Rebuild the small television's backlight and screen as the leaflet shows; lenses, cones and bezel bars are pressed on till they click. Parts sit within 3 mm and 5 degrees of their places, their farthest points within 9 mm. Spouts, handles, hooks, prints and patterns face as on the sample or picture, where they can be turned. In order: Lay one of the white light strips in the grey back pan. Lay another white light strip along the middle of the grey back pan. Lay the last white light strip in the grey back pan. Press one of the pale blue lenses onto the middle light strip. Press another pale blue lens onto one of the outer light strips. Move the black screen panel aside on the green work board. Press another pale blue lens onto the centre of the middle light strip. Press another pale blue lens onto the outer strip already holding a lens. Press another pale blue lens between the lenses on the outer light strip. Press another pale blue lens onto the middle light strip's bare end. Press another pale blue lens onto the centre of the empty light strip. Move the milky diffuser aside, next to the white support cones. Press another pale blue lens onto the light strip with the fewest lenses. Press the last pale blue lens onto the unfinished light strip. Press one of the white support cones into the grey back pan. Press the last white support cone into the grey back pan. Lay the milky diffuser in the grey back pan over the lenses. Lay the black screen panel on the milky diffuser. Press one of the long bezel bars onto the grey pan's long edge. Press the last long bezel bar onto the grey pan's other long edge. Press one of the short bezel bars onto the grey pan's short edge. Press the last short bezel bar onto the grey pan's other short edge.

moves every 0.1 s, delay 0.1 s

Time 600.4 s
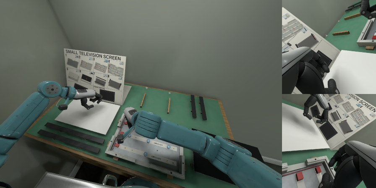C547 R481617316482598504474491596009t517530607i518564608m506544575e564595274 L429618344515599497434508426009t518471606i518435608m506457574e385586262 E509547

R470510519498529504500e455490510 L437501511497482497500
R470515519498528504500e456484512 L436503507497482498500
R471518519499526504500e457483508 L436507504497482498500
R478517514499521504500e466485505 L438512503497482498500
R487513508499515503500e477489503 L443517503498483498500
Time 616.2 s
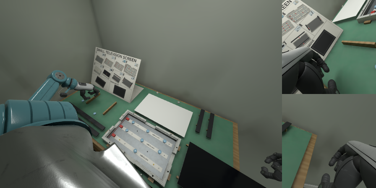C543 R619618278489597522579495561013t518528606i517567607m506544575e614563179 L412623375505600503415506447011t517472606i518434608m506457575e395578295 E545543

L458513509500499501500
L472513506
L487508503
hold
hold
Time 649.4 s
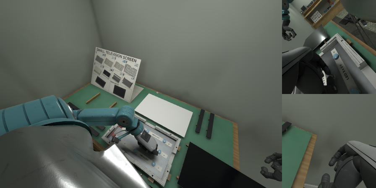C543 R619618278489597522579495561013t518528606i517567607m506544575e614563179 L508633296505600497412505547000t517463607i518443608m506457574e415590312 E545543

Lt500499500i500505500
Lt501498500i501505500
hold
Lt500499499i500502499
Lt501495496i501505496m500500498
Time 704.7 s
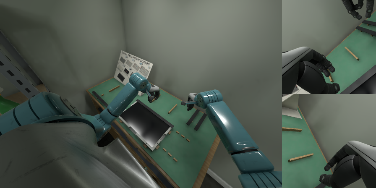C543 R572620352502600506526494596004t515533624i516560625m506544574e569574254 L519619367502600502430503429027t514474624i524432626m506432625e451606311 E545543

hold
Le510505493
Le521509486
Le526509483
Le526507483
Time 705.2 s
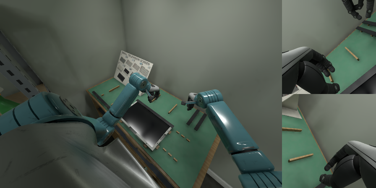C543 R572619352502600506526494596004t515533624i516560625m506544574e569574254 L519618367503600502430503429027t514474624i524432626m506432625e458609306 E545543

Le520504488
hold
hold
L491504508
L481509516
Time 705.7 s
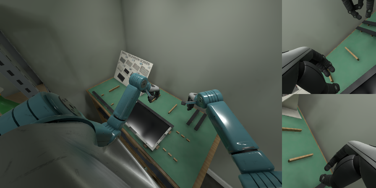C543 R572619352502600506526494596004t515533624i516560625m506544574e569574254 L518619368502600502430503429027t515474624i524432626m506432625e462610304 E545543

L468514525
L460517532
L455519535
L454520535501500500500
L453519534e480493510
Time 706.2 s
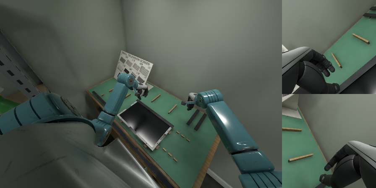C543 R572619352502600506526494596004t515533624i516560625m506544574e569574254 L497628384502600502430503429027t515474624i524432626m506432625e450608308 E545543

L451519532e482492510
L449519527
L446518521
L443516514
L442516509
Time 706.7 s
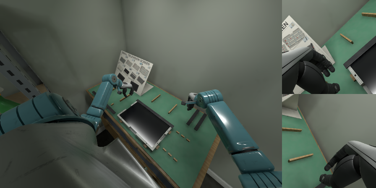C543 R572619352502600506526494596004t515533624i516560625m506544574e569574254 L469638397503600502430504429027t515474624i524432626m506432625e438603312 E545543

L441515506
L441515505
L441515504
L441516504
L443515504500501501500
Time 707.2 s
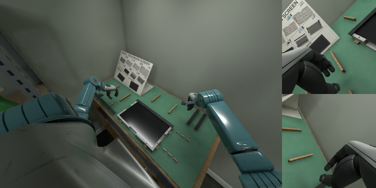C543 R572619352502600506526494596004t515533624i516560625m506544574e569574254 L438646400503600503430504429027t515474624i524432626m506432625e426597313 E545543

L446514504
L457511503
L471507501
L485504500
hold
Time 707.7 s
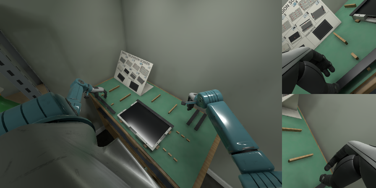C543 R572619352502600506526494596004t515533624i516560625m506544574e569574254 L419651401502600503429504430027t515474624i524432626m506432625e421589320 E545543

hold
hold
L501510500
L501518499500499500500
L501517499
L500511499
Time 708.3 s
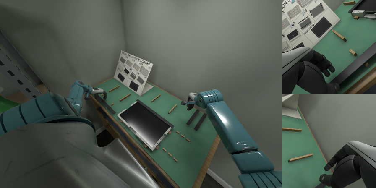C543 R572619352502600506526494596004t515533624i516560625m506544574e569574254 L419656400502600503430503429027t515474624i524432626m506432625e423588322 E545543

L500505500
hold
hold
Lt501497500i500503500m500503500
Lt501495500i500506500m500505500
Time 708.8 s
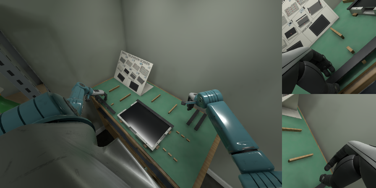C543 R572619352502600506526494596004t515533624i516560625m506544574e569574254 L419658400502600503430503429026t515473624i524433626m506432625e423588322 E545543

hold
Lt500496500i499506500m500505500
Lt500499500i499502500m500501500
Lt501494498i499503499m500502499
Lt501488497i499505498m500504498
Lt501485495i499507497m500506497
L500499500t501486496
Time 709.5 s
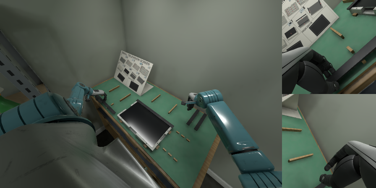C543 R572619352502600506526494596004t515533624i516560625m506544574e569574254 L419658400502600503430503429017t515470624i524437625m506437625e423588322 E545543

R497502497500499501500 L500492500t501486496i499508498m500507498
R494505493500498501500 L501484499
R490508489500497500500e510510490 L509479492
R486511486500496500500e514509488 L519480482
R483513483500495500500e516509486 L530487470e502529458
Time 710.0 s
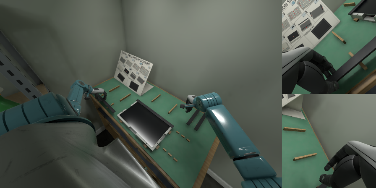C543 R567623347501600506521494597004t515533624i516560625m506544574e573578250 L424649395502600503430503429017t515470624i524438626m507437625e421594313 E545543

R481515480499494500500e517508485 L538494463
R480517479499494500500e517506486 L542499460
R479517479500494501500e517503487 L544500460
R479516479500494501500e514503488 L543499460
R479516478499494501500e509507488 L543499460
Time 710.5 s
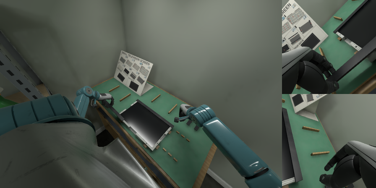C543 R557631338501600506512494599004t515533624i516560625m506544574e581581243 L444649376502600503430503429017t515470624i524438626m507437625e426607289 E545543

R479517478499493500500 L543500460
R479517479500493500500 L542500460e504504463
R479516479500494501500 L542499460e490496466
R479516479500494501500 L542499460e484491470
R479516480499494500500 L543500460e484491476
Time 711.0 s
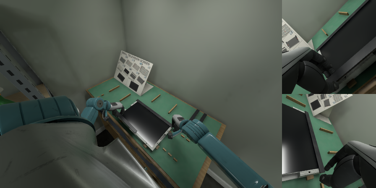C543 R546640326499600506500494600004t515533624i516560625m506544574e582587236 L466649355501600503430503429017t515470624i524438626m507437625e427608270 E545543

R480515481500494500500 L543501460e486491480
R483514483500495500500 L540500461e488492486
R487511486500496500500 L536500465e491493491
R490508489499497500500 L526505475e492495497
R493505493500498500500 L515509486e493497502
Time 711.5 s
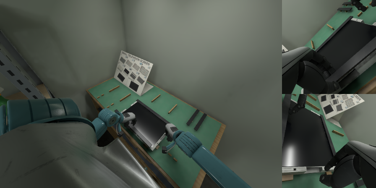C543 R538646318499600505492495600004t515533624i516560625m506544574e581592231 L486649337502600503430503429017t515470624i524438626m507437625e421605264 E545543

R496503497 L506508495e495498502
L501503499e498499501
L500500500e499499501
hold
hold
L499500499501499501500
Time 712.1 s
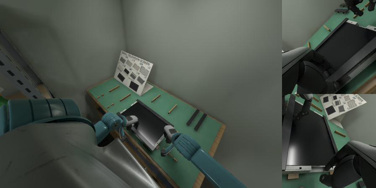C543 R537647317499600505491495599004t515533624i516560625m506544574e581592230 L487651335502600503430503429017t515470624i524438626m507437625e420604264 E545543

L498500498501498501500t502486496m499507497
L499501498501498501500
L500502500e497499502
L500503500
R500500500 L499504500
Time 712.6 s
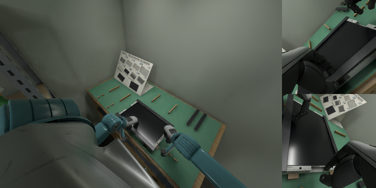C543 R536647317499600505491495599004t515533624i516560625m506544574e581592231 L487652335501600504431504427017t515470624i524438626m506437625e420604263 E545543

L500504500
hold
L500503500
hold
hold
L500499500
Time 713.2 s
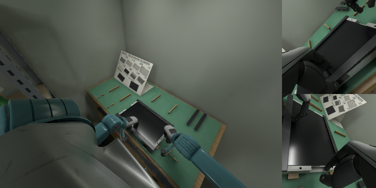C543 R537647317499600505491495599004t515533624i516560625m506544574e581592231 L487653335501600505431504427017t515470624i524438626m506438625e420604263 E545543

L500496500
L500496500
hold
hold
hold
L500500501500501499500
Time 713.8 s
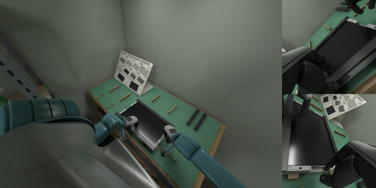C543 R537647317499600505491495599004t515533624i516560625m506544574e581592230 L487652335501600504431504427017t515470624i524438626m506438625e420604263 E545543

L500500501499502499500
L499501500499501499500
L500502500
L500503500
L500503500
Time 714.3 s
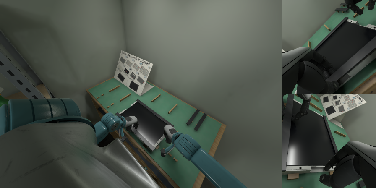C543 R537647317499600505491495599004t515533624i516560625m506544574e581592230 L487652335502600503430504428017t515470624i524438626m506438625e419603264 E545543

L500503500
L500502500
L500502500
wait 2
Lt501489497i499505498m500505498
L500500501t500496499i500502499m500502499
L500500501501500500500t500501500i500499500m500499500
Lt500501500i500499500m500499500
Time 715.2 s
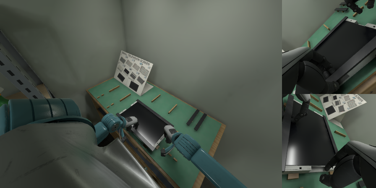C543 R537647317499600505491495599004t515533624i516560625m506544574e581592231 L487653335502600503430504428018t515471624i524438625m507437625e419603264 E545543

L500499500t500501500i500498500m500498500
L500498500t500502500i500497500m500497500
L500495500t500503500i500496500m500497500
L499493499
L496494496499500500500t500501500i500497500m500498500
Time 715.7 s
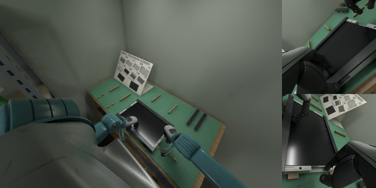C543 R537647317499600505491495599004t515533624i516560625m506544574e581592230 L487652335502600504430505428025t515474624i524433625m507434625e419603264 E545543

L494496493i500499500
L492499492
L493501492
L496503495
L498505498
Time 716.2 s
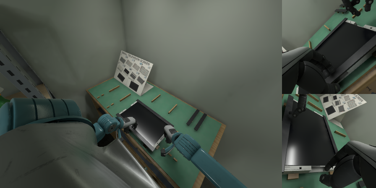C543 R537647317499600505491495599004t515533624i516560625m506544574e581592231 L484651331502600504431504428027t515474624i524432625m507432625e416600261 E545543

L500504500
hold
L500500500499500500500
hold
hold
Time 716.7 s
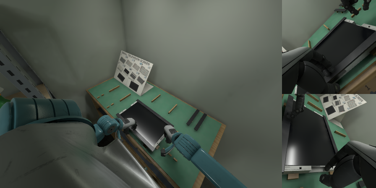C543 R537647317499600505491495599004t515533624i516560625m506544574e581592230 L483652331502600503430504428027t515474624i524432625m507432625e415600261 E545543

L500506500
L500511500
L499516499
L499520499
L497520498i500496502
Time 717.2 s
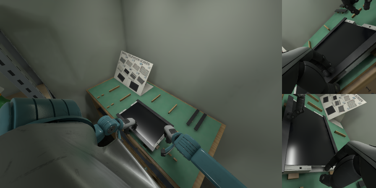C543 R537647317499600506491494599004t515533624i516560625m506544574e581592231 L484653332505600505431507428024t515474624i523436624m506435624e416601261 E545543

L496518497i500494503m500495503
L496509497i501492503m500494503
L496500497i501491503m500493503
L497499498i501492503m501494503
Li501494502
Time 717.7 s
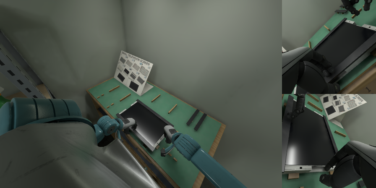C543 R536647317499600505491495599004t515533624i516560625m506544574e581592230 L484652331503600503430505428028t515474624i524431626m506431625e415600261 E545543

hold
L500501500i500498500
Lm500499500
L502496501i500500499
L505487502i500501499
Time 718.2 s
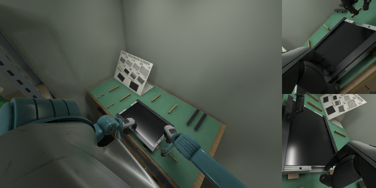C543 R537647317499600505491495599004t515533624i516560625m506544574e581592230 L484651331502600503431504428030t515474624i524428627m507430626e415600261 E545543

L516482508i500503499m500501499
L532487516500498500500i500503499m500502499
L545492523500497500500
L550496526500496500500e544524536
L550497526500496500500m500501500e541517540
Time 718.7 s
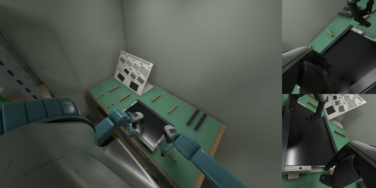C543 R536647317499600505491495599004t515533624i516560625m506544574e581592230 L501645340502600503433503426028t515474624i524432625m507431626e430610274 E545543

L550497526500497499500
L551497526501497499500e544507535
L551497526501497500500e542502536
L551497526501497500500e540497538
L550497526500496499500e540493536
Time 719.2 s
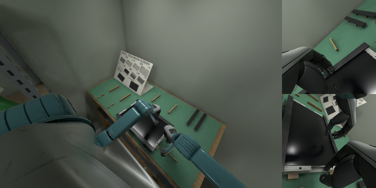C543 R537647317499600505491495599004t515533624i516560625m506544574e581592230 L528644354502600503438504422027t515475624i524432625m507432626e453613294 E545543

L549497525500496499500e539490534
L548498524501497499500e539487531
L541498520501498499500e534486525
L530498515500498499500e523487520
L518499509e512491514
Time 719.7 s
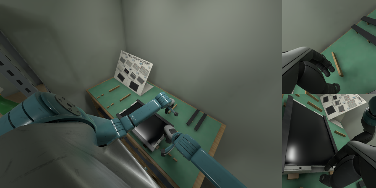C543 R536647317499600505491495599004t515533624i516560625m506544574e581592230 L550643365502600504442504418027t515475624i524432625m507432626e472606309 E545543

Le504496506
hold
L500500499
hold
B500500501
B501501508
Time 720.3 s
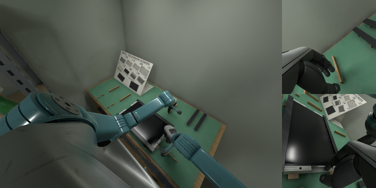C543 R537647317499600505491495599004t515533624i516560625m506544574e581592231 L552643366503600504443505418027t515475624i524432625m507432626e473605310 E545543

B502503522
B503505538
B504507551
B505509561
B506510567
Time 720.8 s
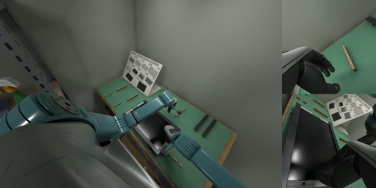C543 R536647317499600505491495599004t515533624i516560625m506544574e581592233 L552643366503600504443505418027t515475624i524432625m507432626e470605311 E545543

B506509568
B505509565
B505508559
B504507549
B503505536
